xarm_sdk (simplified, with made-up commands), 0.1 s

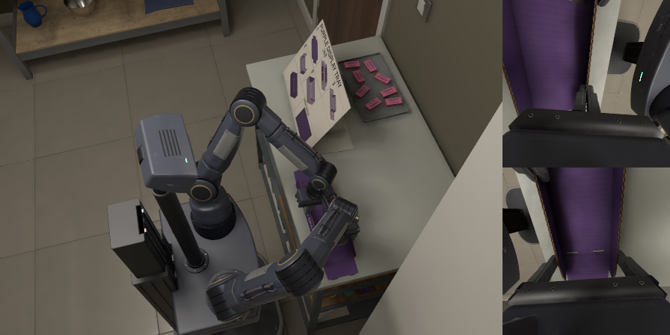R 433 -73 41, -2 -1 -100, 100 0 -2, 110. L 380 61 34, -19 -1 -98, -98 0 19, 2. Base. Camera 118 -613 1545, 6 51 -86, 97 -23 -6
right.set_servo_cartesian([432.5, -73.3, 41.5, -178.7, 0.3, 89.9])
right.set_gripper_position(850)
left.set_servo_cartesian([380.3, 60.7, 33.6, 169.2, -0.4, -90.2])
left.set_gripper_position(16)
base.move(0.0, 0.0, 0.0)

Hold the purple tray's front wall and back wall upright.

right.set_servo_cartesian([433.9, -74.4, 38.1, -179.6, 0.3, 90.0])
left.set_servo_cartesian([379.8, 60.7, 29.0, 172.5, -0.6, -90.2])
left.set_gripper_position(171)
base.move(0.1, -0.1, 0.0)
